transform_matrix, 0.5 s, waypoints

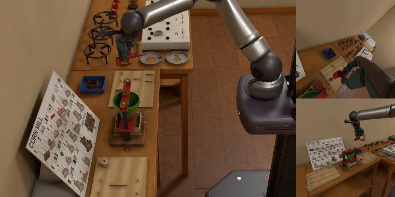R 597 -82 290, 1 1 -100, 33 -94 0, 9, tips 13 35 125, 22 58 127, 8 60 125, -10 40 66, -22 39 59. Base. Camera 390 1398 1279, 6 -78 -63, -100 -4 -5
matrix: 0.942 0.335 0.009 0.597 0.335 -0.942 0.007 -0.082 0.011 -0.004 -1.000 0.290; gripper: 0.009; thumb: 0.013 0.035 0.125; index: 0.022 0.058 0.127; middle: 0.008 0.060 0.125; ring: -0.010 0.040 0.066; little: -0.022 0.039 0.059
base: 0.000 0.000 0.000

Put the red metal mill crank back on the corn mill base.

matrix: 1.000 -0.006 0.009 0.563 -0.006 -1.000 -0.005 0.009 0.009 0.005 -1.000 0.279; gripper: 0.000; thumb: 0.019 0.065 0.114; index: 0.021 0.047 0.124; middle: 0.006 0.050 0.120; little: -0.021 0.039 0.059
